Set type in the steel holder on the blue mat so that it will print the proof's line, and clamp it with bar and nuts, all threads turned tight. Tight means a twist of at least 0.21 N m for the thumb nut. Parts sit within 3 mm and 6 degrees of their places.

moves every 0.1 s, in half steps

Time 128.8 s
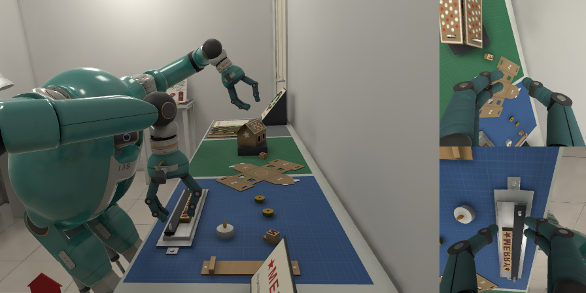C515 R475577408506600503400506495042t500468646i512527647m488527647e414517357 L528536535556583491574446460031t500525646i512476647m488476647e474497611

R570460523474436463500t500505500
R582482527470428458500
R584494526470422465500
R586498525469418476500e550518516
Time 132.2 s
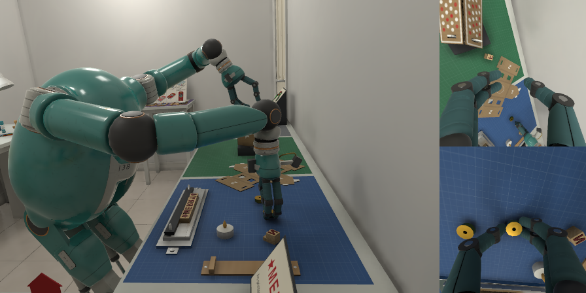C515 R527589424500600497514497401021t500481646i512518647m488519648e462529389 L528536535556583491574446460037t500528646i512473647m488474647e474497611

Rt500504498i500498499m500496498
Rt500508497i500496498m500493497
Rt500513496i500494498m500491497
R500490500499498498500t500514496i500493498m500490497 L500504489
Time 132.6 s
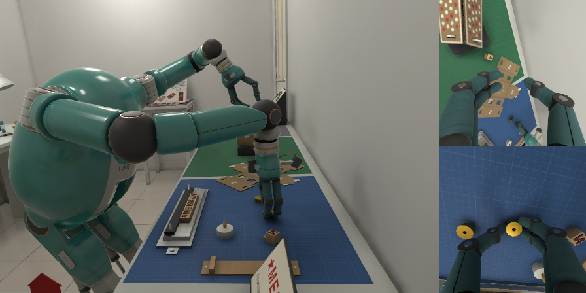C515 R527589424500600497514497401019t500482646i512517647m488518647e462529389 L528536535556583491574446460037t500528646i512473647m488473647e474497611

R500474500501496497500t500512496 L497510473499500503500
R492450497499484487500i500492497m500489496 L498520447498500505500
R478428494494466470500t500510497i500493498m500490497 L498532421495500509500
R455426484488450460500t500508497i500495498m500491497 L496540400490500508500
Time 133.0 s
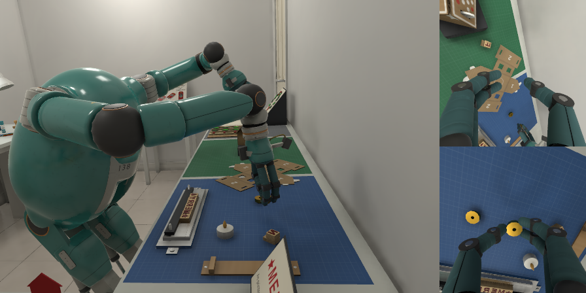C515 R525577423516599496530491405019t500482646i512517646m488519647e457524383 L528542522552585489577448462037t500528646i512473647m488473647e483499604

R427442476481436458500t500509497 L492544391484502504500e564524428
R408464471474428468500t500511496i500493498m500490497 L492546386479504502500e554528432
R401482469466420480500t500512495m500489496 L493548384474504500500
R398498468464416496500 L492550382474504500500
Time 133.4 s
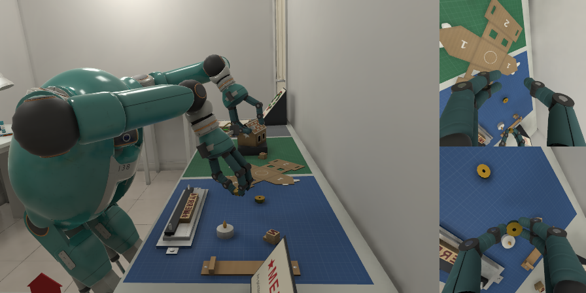C515 R509570417539592492565467432019t500482646i512517646m488519647e436518366 L527551500550583477577445468037t500528646i512473647m488473647e496505588

R400500468465418514500 L494546381479502502500e544542417
R402500467470420532500i500492497 L494548381487500510500e540534397
R406500467482422544500 L495546379498500520500
R414500469492430549500 L496546385510500528500
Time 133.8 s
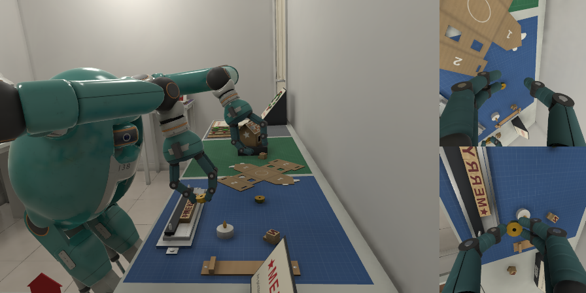C515 R485570409522597494597477495018t500482646i512517646m488519647e420510360 L525562471541586469582451472037t500528646i512473647m488473647e505513567

R426498472501444539500 L498540395521500535500
R435498475504456531500 L496536402527500539500
R451500481504470520500 L496532417525498535500
R469500489503482512500t500508497i500495498m500491497 L499532434523498529500
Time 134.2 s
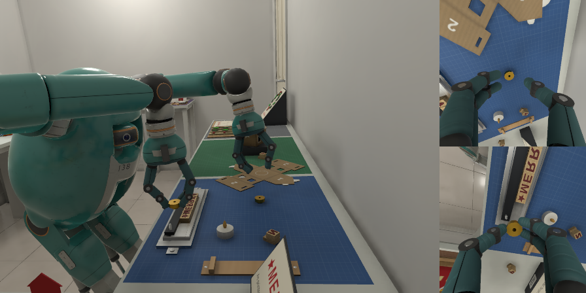C515 R473570404504600500597496523018t500482646i512517646m488519647e412507358 L525570452517598487592480467037t500528646i512473647m488473647e506516537

R478500494502490506500 L501534444522498528500
R485500495502494504500 L501534454519500525500
Ri500495499 L501534471513500516500
L502526488508498508500
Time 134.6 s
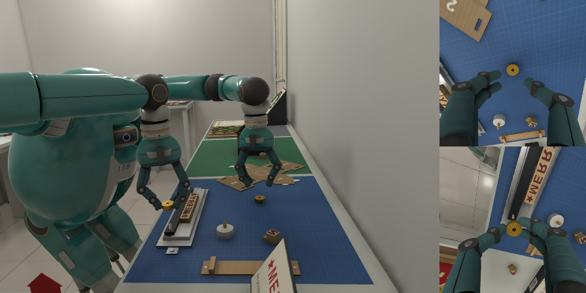C515 R470570403502600501596498527019t500482646i512517646m488518647e409506358 L524577444501600498594498465037t500528646i512473647m488473647e499519516

L502512499503498503500
hold
hold
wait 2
R500502500 L500502500
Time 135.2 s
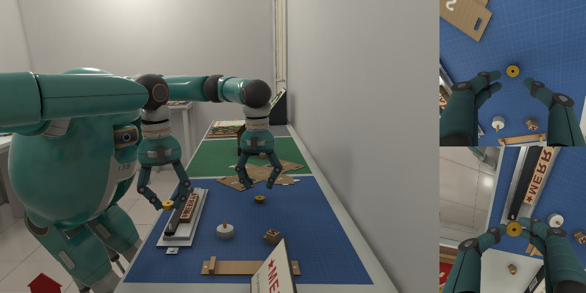C515 R470570403502600501596498527019t500482646i512517647m488519647e409506358 L524578444500600500594500466037t500528646i512473647m488473647e499520514

R500510500500494500500 L502512499501506502500
R498520501500488500500 L503522501501514502500
R498528501502484499500 L503534503501518502500
R498532501502484499500 L506540504502518504500
